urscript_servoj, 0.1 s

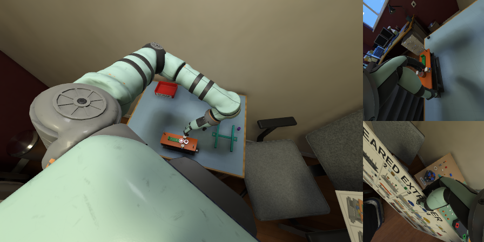R joints 114 132 -97 113 140 -122 100, 253 -519 422, -29 41 -87, 50 -71 -50, 0, tips 13 34 103, 18 43 105, 4 43 104. L joints 67 42 -86 109 137 -124 -91, 295 165 133, 0 0 -100, 80 -60 0, 64, tips 13 -3 104, 20 -79 106, 6 -80 105. Torso joints 303. Base. Head 39 58. Camera 78 41 674, 35 34 -87, 63 -77 -4
servoj([1.9813, 2.2978, -1.7009, 1.9722, 2.4506, -2.1331, 1.7383]) # right
rq_move(255) # right
set_thumb([0.013, 0.034, 0.103]) # right
set_index([0.018, 0.043, 0.105]) # right
set_middle([0.004, 0.043, 0.104]) # right
servoj([1.1749, 0.7333, -1.4991, 1.8988, 2.3901, -2.1719, -1.5926]) # left
rq_move(52) # left
set_thumb([0.013, -0.003, 0.104]) # left
set_index([0.020, -0.079, 0.106]) # left
set_middle([0.006, -0.080, 0.105]) # left
set_torso([0.303])
set_base([0.000, 0.000, 0.0000])
set_head([0.6849, 1.0150])

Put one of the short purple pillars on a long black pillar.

servoj([1.9798, 2.2967, -1.6972, 1.9703, 2.4568, -2.1381, 1.7407]) # right
set_thumb([0.018, 0.069, 0.079]) # right
set_index([0.015, 0.020, 0.092]) # right
set_middle([0.005, 0.029, 0.095]) # right
servoj([1.1253, 0.7302, -1.4194, 1.7694, 2.4030, -2.0661, -1.5130]) # left
rq_move(120) # left
set_thumb([0.013, -0.017, 0.105]) # left
set_index([0.020, -0.068, 0.106]) # left
set_middle([0.006, -0.067, 0.106]) # left
